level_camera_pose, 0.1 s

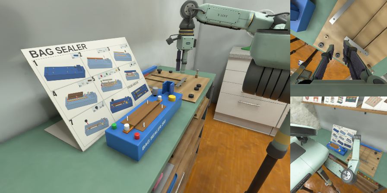R 179 197 704, -1 100 0, -9 0 100, 27. Base. Camera 323, 0 45 89, 100 0 0
R545549426499600500491500600027 B500500500

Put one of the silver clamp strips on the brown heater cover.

R548551435499600500458500591027
